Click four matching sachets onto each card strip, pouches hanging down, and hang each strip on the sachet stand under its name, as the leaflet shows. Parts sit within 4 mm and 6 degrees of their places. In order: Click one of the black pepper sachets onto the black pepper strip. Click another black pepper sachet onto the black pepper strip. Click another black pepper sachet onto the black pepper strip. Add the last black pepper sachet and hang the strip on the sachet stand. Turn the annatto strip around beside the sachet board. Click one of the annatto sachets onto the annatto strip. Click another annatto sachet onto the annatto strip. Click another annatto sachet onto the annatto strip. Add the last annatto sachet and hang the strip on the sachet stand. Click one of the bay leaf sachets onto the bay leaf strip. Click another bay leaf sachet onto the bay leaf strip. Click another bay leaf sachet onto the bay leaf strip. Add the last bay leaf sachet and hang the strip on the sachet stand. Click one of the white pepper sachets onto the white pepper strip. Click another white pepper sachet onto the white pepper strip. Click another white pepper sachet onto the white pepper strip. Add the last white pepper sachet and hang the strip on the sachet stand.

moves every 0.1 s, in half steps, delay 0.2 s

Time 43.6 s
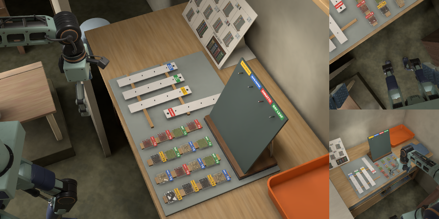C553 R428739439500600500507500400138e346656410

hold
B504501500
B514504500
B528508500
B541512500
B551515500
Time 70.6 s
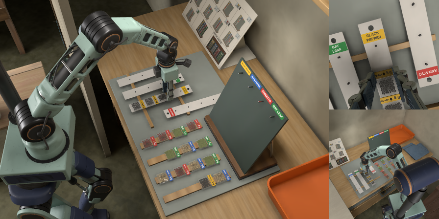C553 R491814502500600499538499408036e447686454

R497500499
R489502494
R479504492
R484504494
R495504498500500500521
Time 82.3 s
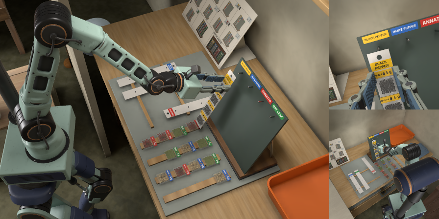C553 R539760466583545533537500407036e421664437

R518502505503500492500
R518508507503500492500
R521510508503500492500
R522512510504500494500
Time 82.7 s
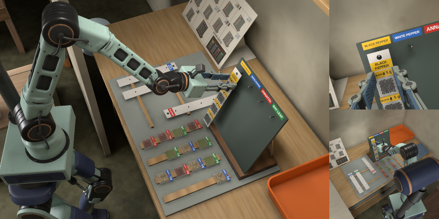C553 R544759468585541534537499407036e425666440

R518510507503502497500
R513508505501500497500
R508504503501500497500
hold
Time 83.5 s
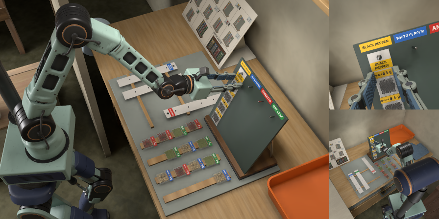C553 R549762470587535534537499407036e432670443

R499500498497500499500
hold
R500500500500500500519
hold
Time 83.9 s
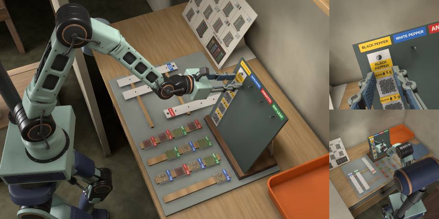C553 R549762470587535534537498407036e432670443

hold
hold
hold
hold
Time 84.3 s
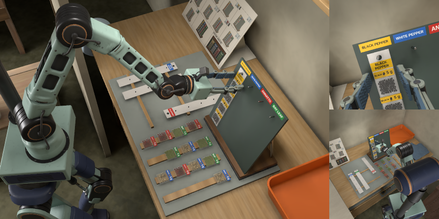C553 R549762470587535534537498407055e432670443

R498500501
R488496497
R476492491499500503503
R468494492497504508500
R467504499495508518500
R464522511490510526500
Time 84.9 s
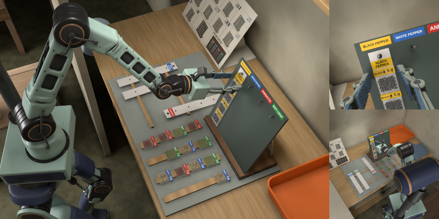C553 R546761469587536534537498407055e429668442

R464538518487510532500
R466546523489510535500
R470548522489510535500
R473548523489508535500
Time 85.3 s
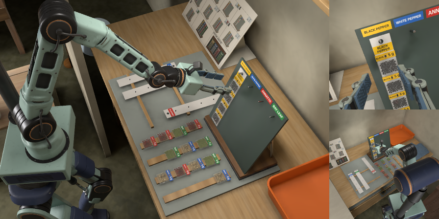C553 R539765470581553525531498405058e422665443

R474550524492508536500
R474552524492506536500
R475554524492502536500
R475554524490500537500
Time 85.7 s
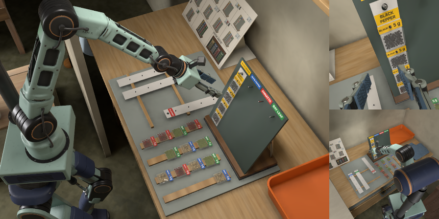C553 R532776476565574516524499403058e423667447

R477554523492498536500
R478554525492496536500
R479556522492494536500
R479556522491492534500
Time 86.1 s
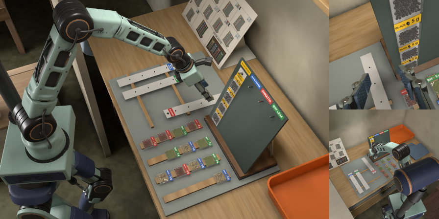C553 R527788481542590510524499403058e432672449

R479556522491490534500
R482556523490488533500
R484556522488488533500
R487546516490490526500
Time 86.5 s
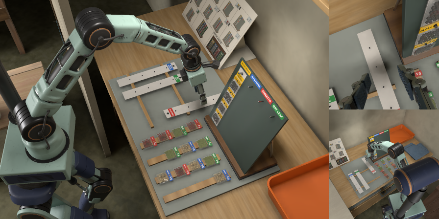C553 R522800486516599505529500404058e444683453

R491536510493492520500
R493520505
R498508501499500503500
hold
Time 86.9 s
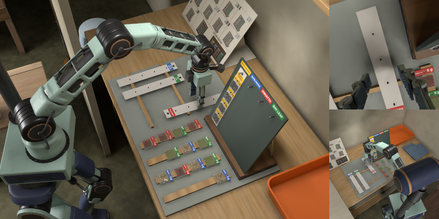C553 R520810490495600498537500407058e455697458

hold
R502514499500498500500
R502528499
R502530499
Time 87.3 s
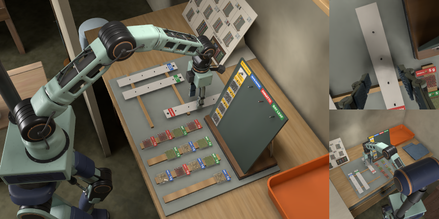C553 R519811491494600497537500407058e455699458

R502520499
R499510498
R500506500500500500482
hold
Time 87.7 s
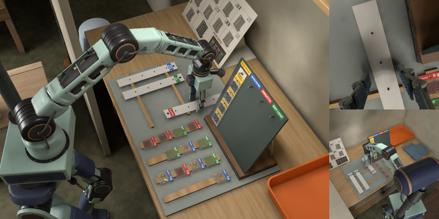C553 R520817490493600497538500407058e457701459

hold
hold
R500496500500498500500
R495484498502492499500
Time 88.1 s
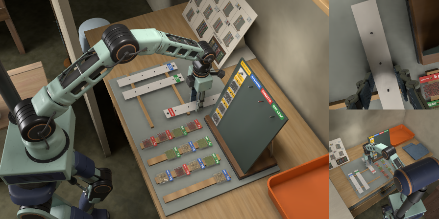C553 R520817490493600497538500407043e457702459

R491470495501482497500
R486470493499462498500
R480476493500444500500
R479482492500438500500
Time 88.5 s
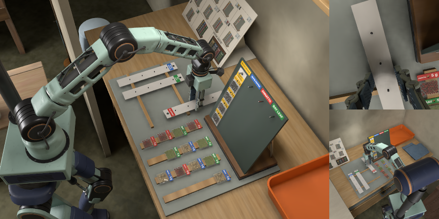C553 R519814490495600497544500410043e456699458

R478484490502434499500
R481486491502434499500
R481488491502436499500
R478488490500436500500
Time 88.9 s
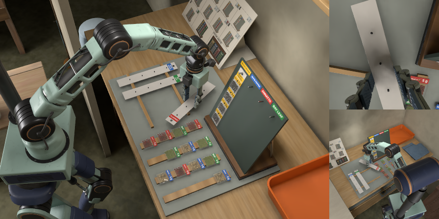C553 R514810488497600496579500439043e453692454

R478488490502434499500
R478490490502434499500
R478492490502434499500
R478492490500434500500
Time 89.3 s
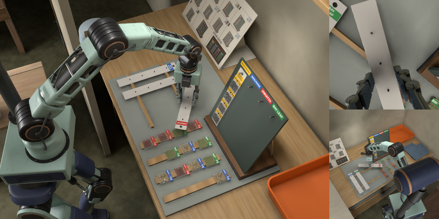C553 R510807486499600496599500484043e451687448

R478492490501436502500
R478494490501436502500
R478494490503434501500
R478496490503434501500
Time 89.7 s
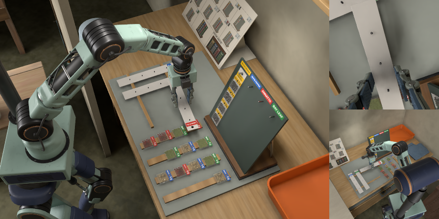C553 R505806484501600497596500528043e449683442

R477498488503434501500
R477502488501436502500
R478504490501434502500
R479506492500434500500
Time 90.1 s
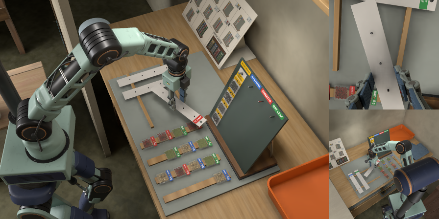C553 R500805481501600499566500575043e448680435

R481510491500436500500
R483516490501434502500
R486520493501436502500
R489524496500436500500
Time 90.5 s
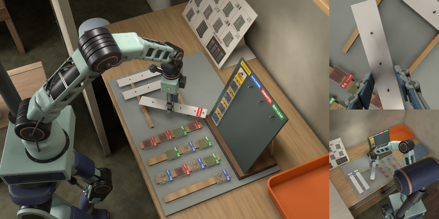C553 R495806479501600500522500598043e449680430

R492528497500440500500
R495534498500458500500
R498534501502476499500
R500524500500490500500
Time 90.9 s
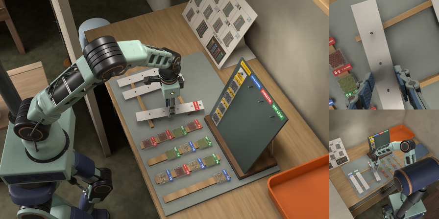C553 R493812478500600500474500597043e453684426

R500512500
R500504500500500500500
hold
hold
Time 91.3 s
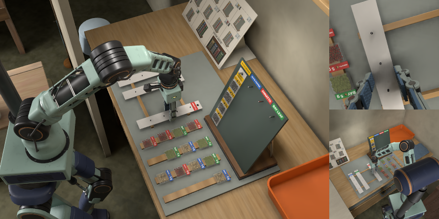C553 R492817478499600500463500593043e456687426

hold
R500500500500500500514
hold
hold
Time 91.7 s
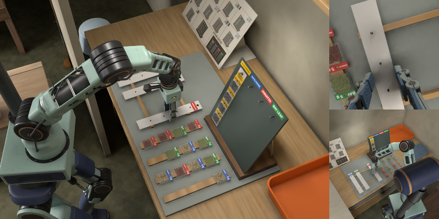C553 R492817478500600500463500593043e456687426

hold
R502498499
R504486498500508500500
R507476497500522500500
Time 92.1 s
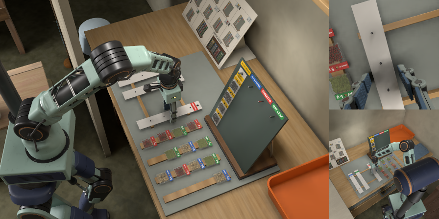C553 R492817478500600500463500593057e456687426

R513478494500540500500
R518486492500554500500
R519490494500562500500
R518492492500564500500
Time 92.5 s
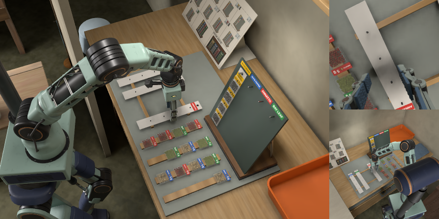C553 R495813477500600500485500599057e454685426

R518494492500564500500
R517496493500564500500
R518496492501564502500
R518496492501564502500
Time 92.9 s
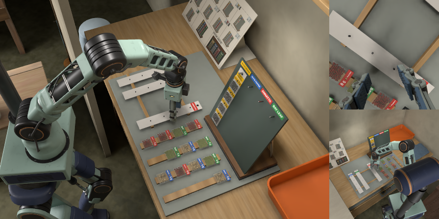C553 R499811475500600500533500594057e452683429

R518498492498564501500
R517496495498564501500
R518498492500564500500
R520498491500564500500
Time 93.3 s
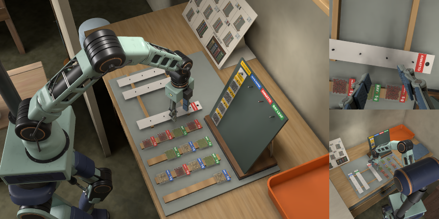C553 R503810474500600500574500567057e451683432

R518498492500566500500
R517498493500564500500
R518498492500564500500
R518500492500564500500
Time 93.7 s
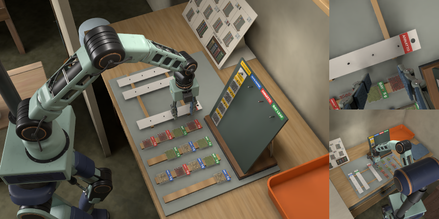C553 R507810472500600500597500524057e451683435

R518502492500564500500
R518500492500564500500
R518500492500564500500
R518500492500564500500
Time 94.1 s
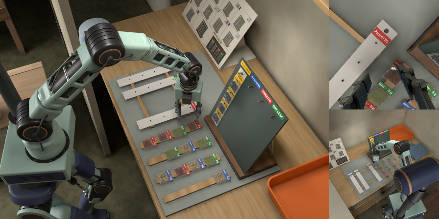C553 R511810470500600500597500474057e451683439

R518500492500564500500
R518502492501564502500
R521502493501564502500
R520506491500560500500
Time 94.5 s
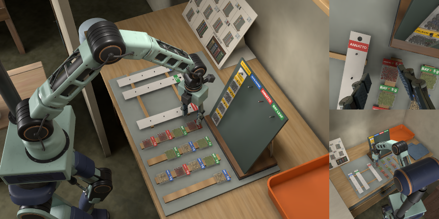C553 R515810468500600500573500432057e451685442

R517508493500546500500
R511512495500530500500
R506508498498514501500
hold
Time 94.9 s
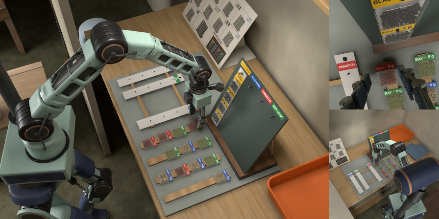C553 R519811467500600500541500409057e452687445

R500500500499500498500
hold
hold
R500510500
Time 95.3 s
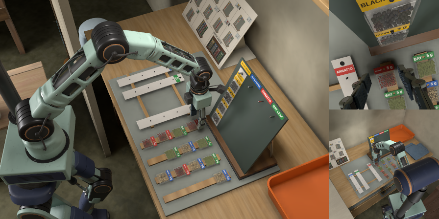C553 R519812466500600500537500407057e453688446

R503522501500498500500
R504524500
R502520499
R500512500
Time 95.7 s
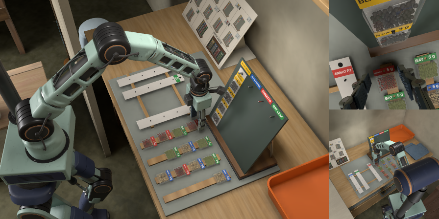C553 R520815466500600500538499407057e454689446

hold
hold
R500500500500500500474
hold
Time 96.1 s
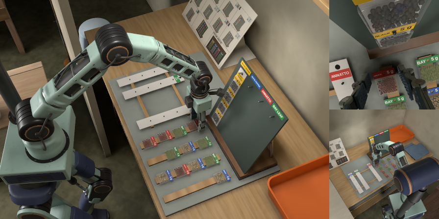C553 R520817466500600500538499407057e455691447

hold
hold
hold
hold
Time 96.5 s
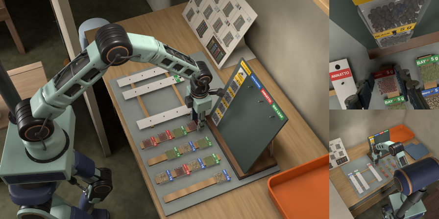C553 R520817466500600500538499407042e455691447

R497498499
R487484499
R472470501
R442466501500500500495
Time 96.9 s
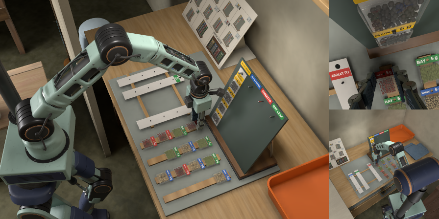C553 R519816466500600499538499407036e455691447

R415474500
R402482501
R398488501
R396492501
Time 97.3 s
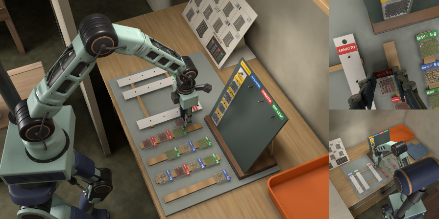C553 R505810467501600500538499407036e446681446

R396496501
R399500502499502503500
R403506503
R430514504
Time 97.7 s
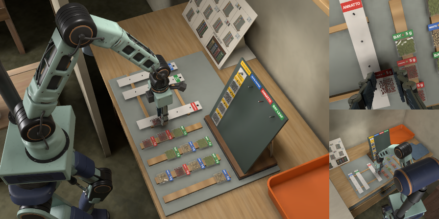C553 R482809467501600500538499407036e433671445

R459518505501500502500
R484514503
hold
R500500500
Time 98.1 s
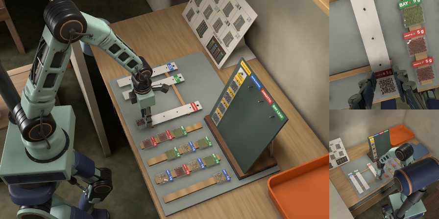C553 R469812468500600500537500407036e426668446

hold
R503500501
R511504506
R518506512
R516506511
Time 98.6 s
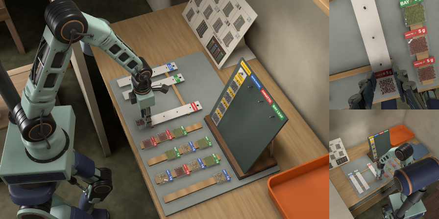C553 R469812469500600500537500407036e427668446

R509506507
R508508503
R505510502
R503514501
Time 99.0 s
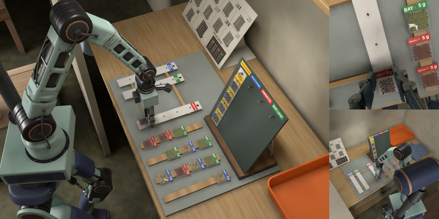C553 R472813471500600500537500407036e429670447

R500518500
R500522500
R500530500
R500530500
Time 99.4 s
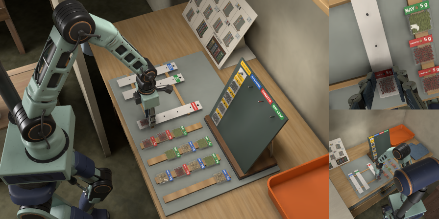C553 R473815471500600500537500407036e431671448

R500524500
R499506498
R499490498
R499488498
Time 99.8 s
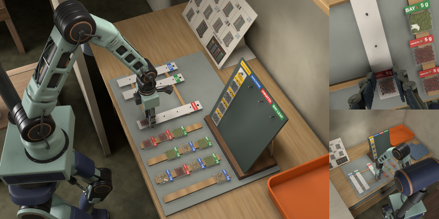C553 R473816471500600500537500407036e432672449

hold
R500498500
hold
hold
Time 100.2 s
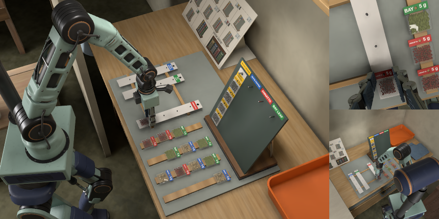C553 R473814470500600500537500407036e431671448

hold
R501504502
R501506502500500500521
R500506500
hold
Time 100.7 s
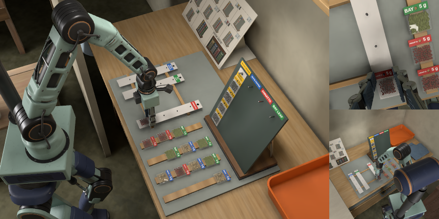C553 R473815471500600500537500407036e431671448

hold
R500496500
R501484493
R503472481
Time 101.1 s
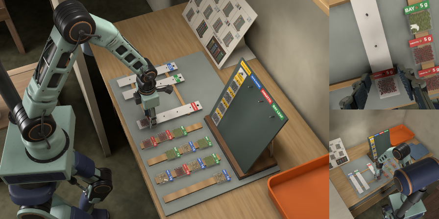C553 R473815471500600500537500407057e431671448

R506472454
R510478428
R512490416
R511500419
